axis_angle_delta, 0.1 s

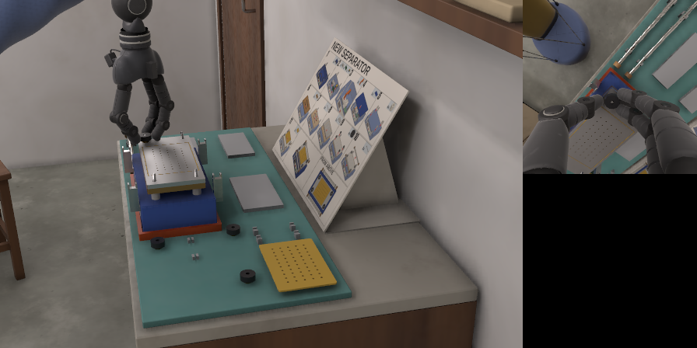R 573 115 134, -1 0 -100, 76 64 -1, 22, tips 0 -23 176, 15 22 178, -15 22 178. Base. Camera 577 -1286 650, 15 90 -41, 98 -18 -2

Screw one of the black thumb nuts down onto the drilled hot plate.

position: 0.2 0.0 0.1; rotation: 0.00 0.00 1.00 20.5; gripper: 2.3; thumb: 0.0 -0.1 0.0; index: 0.0 0.1 0.0; middle: 0.0 0.1 0.0
base: 0.0 0.0 0.0
